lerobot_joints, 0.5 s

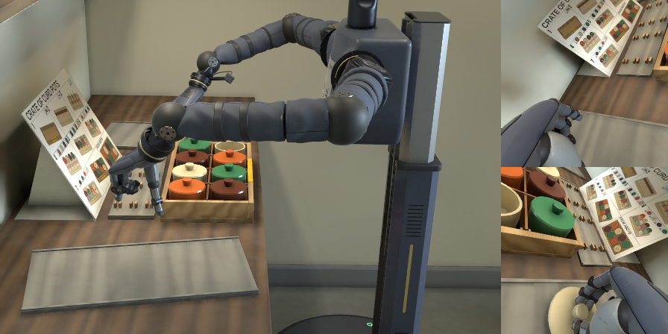R joints 83 73 -100 104 102 -40 -30, 502 -307 42, 1 0 -100, 63 78 1, 15, tips 15 31 124, 24 62 125, 6 62 125, -10 40 62, -21 40 56. L joints 113 78 -117 87 114 -54 -34, 542 452 151, 0 0 -100, -83 56 0, 66, tips 15 9 124, 15 -102 125, 6 -44 74, -10 -40 66, -21 -39 60. Torso joints 660. Base. Camera 327 1789 762, -1 -93 -37, -100 0 2
{"right_j1.pos": 82.7, "right_j2.pos": 73.4, "right_j3.pos": -99.7, "right_j4.pos": 103.7, "right_j5.pos": 102.2, "right_j6.pos": -40.0, "right_j7.pos": -30.2, "right_grip.pos": 16, "right_thumb_x.pos": 15.0, "right_thumb_y.pos": 31.5, "right_thumb_z.pos": 124.2, "right_index_x.pos": 23.9, "right_index_y.pos": 61.9, "right_index_z.pos": 125.3, "right_middle_x.pos": 6.1, "right_middle_y.pos": 61.6, "right_middle_z.pos": 125.3, "right_ring_x.pos": -9.7, "right_ring_y.pos": 39.9, "right_ring_z.pos": 62.5, "right_little_x.pos": -20.8, "right_little_y.pos": 39.6, "right_little_z.pos": 56.0, "left_j1.pos": 112.9, "left_j2.pos": 77.7, "left_j3.pos": -116.6, "left_j4.pos": 86.6, "left_j5.pos": 114.4, "left_j6.pos": -53.8, "left_j7.pos": -33.8, "left_grip.pos": 69, "left_thumb_x.pos": 14.8, "left_thumb_y.pos": 8.8, "left_thumb_z.pos": 124.0, "left_index_x.pos": 14.9, "left_index_y.pos": -101.7, "left_index_z.pos": 124.7, "left_middle_x.pos": 6.3, "left_middle_y.pos": -43.6, "left_middle_z.pos": 73.9, "left_ring_x.pos": -10.0, "left_ring_y.pos": -39.9, "left_ring_z.pos": 65.8, "left_little_x.pos": -21.1, "left_little_y.pos": -39.3, "left_little_z.pos": 59.9, "t1.pos": 659.6, "forward.pos": 0.0, "left.pos": 0.0, "turn_left.pos": 0.0}

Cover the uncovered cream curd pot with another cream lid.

{"right_j1.pos": 93.1, "right_j2.pos": 75.6, "right_j3.pos": -100.3, "right_j4.pos": 117.5, "right_j5.pos": 97.2, "right_j6.pos": -47.0, "right_j7.pos": -16.4, "right_grip.pos": 0, "right_thumb_x.pos": 16.4, "right_thumb_y.pos": 50.3, "right_thumb_z.pos": 117.8, "right_index_x.pos": 22.0, "right_index_y.pos": 53.6, "right_index_z.pos": 122.7, "right_middle_x.pos": 5.8, "right_middle_y.pos": 53.0, "right_middle_z.pos": 121.7, "right_ring_x.pos": -9.6, "right_ring_y.pos": 39.9, "right_ring_z.pos": 58.5, "right_little_x.pos": -21.1, "right_little_y.pos": 40.5, "right_little_z.pos": 52.0, "left_j1.pos": 113.2, "left_j2.pos": 77.7, "left_j3.pos": -116.5, "left_j4.pos": 86.5, "left_j5.pos": 114.3, "left_j6.pos": -54.2, "left_j7.pos": -33.6, "left_grip.pos": 70, "left_thumb_x.pos": 14.8, "left_thumb_y.pos": 9.6, "left_thumb_z.pos": 123.9, "left_index_x.pos": 14.8, "left_index_y.pos": -101.7, "left_index_z.pos": 124.7, "left_middle_x.pos": 6.3, "left_middle_y.pos": -43.6, "left_middle_z.pos": 74.0, "left_ring_x.pos": -10.1, "left_ring_y.pos": -39.9, "left_ring_z.pos": 65.9, "left_little_x.pos": -21.3, "left_little_y.pos": -39.3, "left_little_z.pos": 59.1, "t1.pos": 657.1, "forward.pos": 0.1, "left.pos": 0.0, "turn_left.pos": 0.0}
